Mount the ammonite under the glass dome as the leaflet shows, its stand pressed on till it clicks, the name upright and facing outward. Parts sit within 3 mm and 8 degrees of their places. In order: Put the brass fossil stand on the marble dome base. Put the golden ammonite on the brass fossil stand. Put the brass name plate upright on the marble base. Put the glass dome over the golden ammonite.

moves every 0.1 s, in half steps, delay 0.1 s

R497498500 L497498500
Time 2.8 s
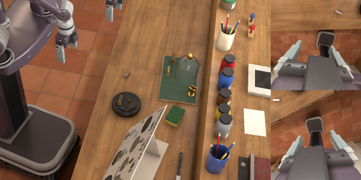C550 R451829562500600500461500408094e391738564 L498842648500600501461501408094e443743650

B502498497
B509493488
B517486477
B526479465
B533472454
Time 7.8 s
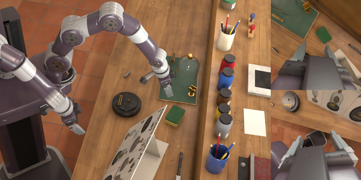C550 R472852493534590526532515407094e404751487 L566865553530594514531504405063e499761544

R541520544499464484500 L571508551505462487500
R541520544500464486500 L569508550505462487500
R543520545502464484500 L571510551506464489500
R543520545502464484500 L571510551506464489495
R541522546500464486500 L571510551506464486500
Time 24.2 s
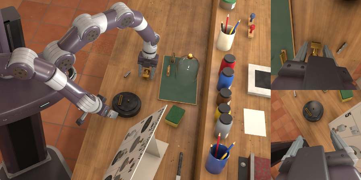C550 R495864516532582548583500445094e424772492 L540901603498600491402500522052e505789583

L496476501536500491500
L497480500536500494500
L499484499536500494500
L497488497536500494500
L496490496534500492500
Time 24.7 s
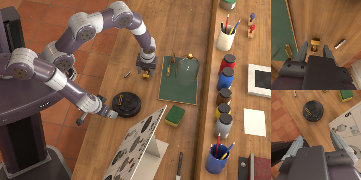C550 R495864516532582548583500445094e424772492 L540897603504597523402499522052e504782572

L496492496534498492500
L497494497537498493500
L499496496537498493500
L497498494537500493500
L496496496536500491500
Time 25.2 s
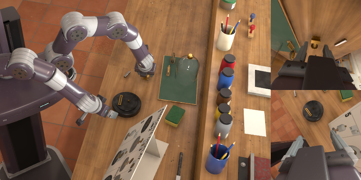C550 R495864516532582548583500445094e424772492 L540896602510585552402499521052e499788560

L496496496536498491500
L496494496536498491500
L497496494531500492500
L497496494523500495500
L497496497516500496500
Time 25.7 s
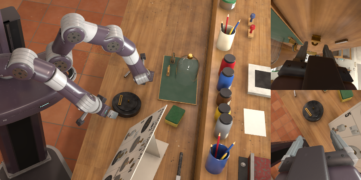C550 R495864516532582548583500445094e424772492 L540895600515567573402500520052e498796552

L497498500507500499500
hold
hold
hold
L498506507
L501516513
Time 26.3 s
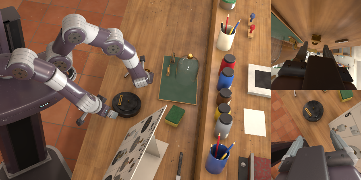C550 R495864516532582548583500445094e424772492 L540896601515564575402500520052e498797551

L504524518
L504526518
L501522513
L500514508
hold
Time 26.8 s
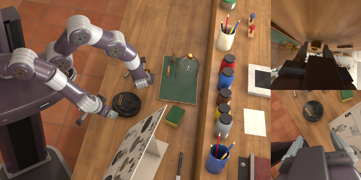C550 R495864516532582548583500445094e424772492 L541902604515564575402500520052e500803554

hold
L497498500
L497498500500502500460
L497498500500502500460
L497498500500500500465
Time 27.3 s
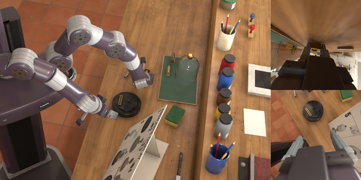C550 R495864516532582548583500445094e424772492 L541902605516564575402500521032e500803554

hold
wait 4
L496482496496496496500
L492464488489490491500
L488448481482484487500
L484444477478480485500
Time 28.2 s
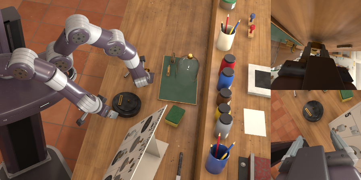C550 R495864516532582548583500445094e424772492 L540898603515568572401505516032e497796554

L482448473475478485500
L481458471473476487500
L482468470473476487500
L482476470472476485500
L482480470472476485500
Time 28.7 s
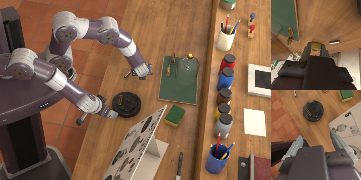C550 R495864516532582548583500445094e424772492 L536887596512580558402519494032e491782553

L481482468472476485500
L483484467472476485500
L483486467472474485500
L483488467473476487500
L483486467472476485500
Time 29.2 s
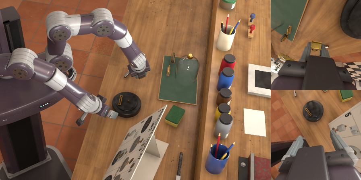C550 R495864516532582548583500445094e424772492 L532884587513591540410528467032e486773554

L483488467472476485500
L483486467474476484500
L483488467475476482500
L483488467474476481500
L485488467472476482500
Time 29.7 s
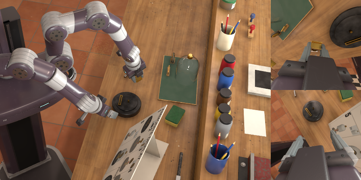C550 R495864516532582548583500445094e424772492 L528881579521595522424530443032e480766555

L485488467474476481500
L485490467475478482500
L484490468476478481500
L484490468475478480500
L485490467475476480500
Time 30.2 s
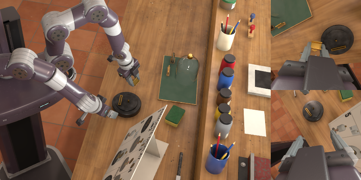C550 R495864516532582548583500445094e424772492 L525879570534594507443526422032e480759557

L485490467475476480500
L484490468477478478500
L485490470477478478500
L485490470477478478500
L487492471477478478500
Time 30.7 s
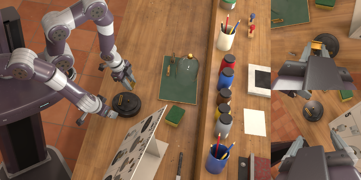C550 R495864516532582548583500445094e424772492 L522876562551586496465517408032e479759559

L487498471477478478500
L489512474477478478500
L489522480479480481500
L492524488485486487500
L494520494492492494500
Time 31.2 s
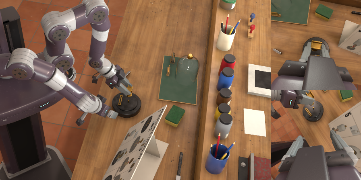C550 R495864516532582548583500445094e424772492 L519879556567574492485502401032e482768561

L496512498
L496502498499500499500
L496498498
hold
hold
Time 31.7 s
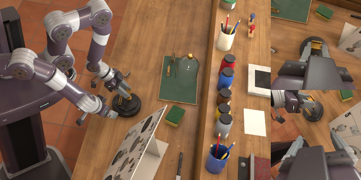C550 R495864516532582548583500445094e424772492 L519881555568573491487500401032e484770562

hold
L500498500
hold
L500498500
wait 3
L499508496
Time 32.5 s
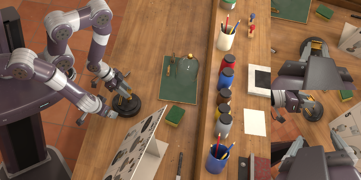C550 R495864516532582548583500445094e424772492 L519882555568573491487500401032e484771562

L499518493
L497522494
L497518497
L497516500
L497514500
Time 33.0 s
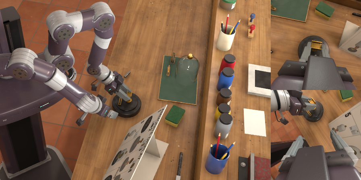C550 R495864516532582548583500445094e424772492 L519886554568573491487500401032e487776563

hold
L499500499500500503500
hold
L497498500500500500500
hold
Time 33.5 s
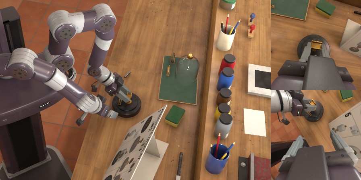C550 R495864516532582548583500445094e424772492 L519888554567574491487500401032e488777563

hold
L499504499
L499510499500500497500
L499516499
L501520499
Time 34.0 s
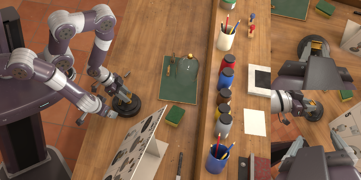C550 R494864516532582548583500445094e424772492 L519888554570571491487500401032e488779564

hold
hold
L500512500
L499504499
L499500499
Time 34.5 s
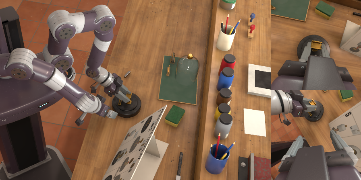C550 R494864516532582548583500445094e424772492 L519888554570571491487500401032e488779564

L499496499
L499494499
hold
hold
L499496499
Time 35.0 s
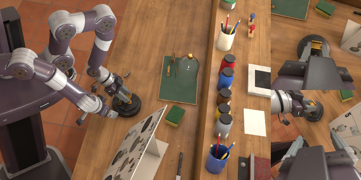C550 R495864516532582548583500445094e424772492 L519888554568572491487500401032e488778563

L499498499499500499520
hold
hold
L497500500
hold
hold
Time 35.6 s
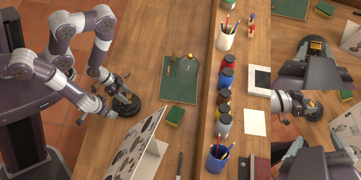C550 R495864516532582548583500445094e424772492 L519888554569572490487499401052e488778564

hold
L499478499
L500456500
L507434510
L516424523501500501503
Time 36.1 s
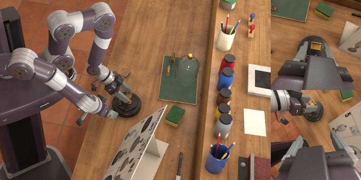C550 R495864516532582548583500445094e424772492 L519883554569572490487499401052e484770562

L537438548500500503500
L556462571500500503500
L568482587501500504500
L571490590500500506504
L570492588500500506500
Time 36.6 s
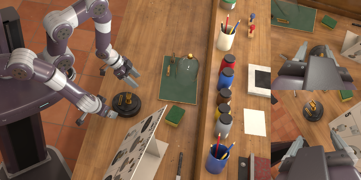C550 R495864516532582548583500445094e424772492 L532872571566574490486499401059e481761569

L567492588501500504500
L568492590503498503500
L568494590503498503504
L570494588501500504500
L571492590501500504500
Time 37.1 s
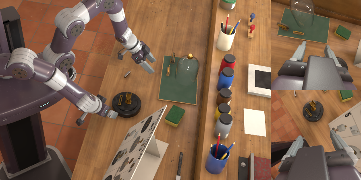C550 R495864516532582548583500445094e424772492 L550871594563577491486499401063e489765580

L571492590503500506500
L573492588501500504504
L571492587503498503500
L570496585503498503500
L564510580
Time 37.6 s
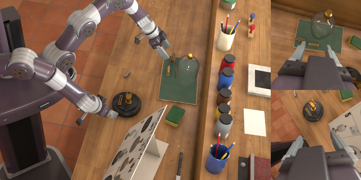C550 R495864516532582548583500445094e424772492 L568870618559581492486500401067e497777590

L558528569500500503500
L537546545
L516556520
L504548504
L500530497
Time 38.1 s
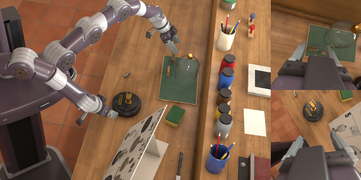C550 R495864516532582548583500445094e424772492 L579880632556582492486499401067e502796597

L499514496
hold
hold
hold
hold
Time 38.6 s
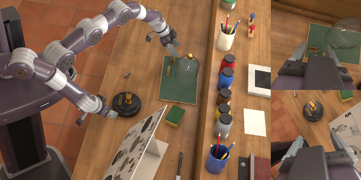C550 R495864516532582548583500445094e424772492 L579883632557582492486500401067e503797597

hold
L497496497
L496496496
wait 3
L493512501
L487526504501500501500
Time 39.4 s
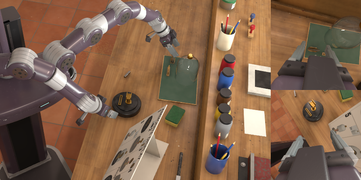C550 R495864516532582548583500445094e424772492 L578884631557582492486500401067e503797597

L487540504
L493544501
L497548497
L497546497
L497534497
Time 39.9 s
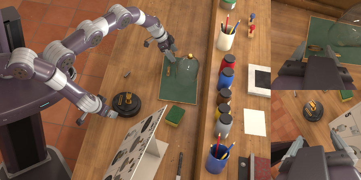C550 R495864516532582548583500445094e424772492 L577896632556582492486500401067e503806598

L497522500
L499510499
hold
hold
L497496497500498500460
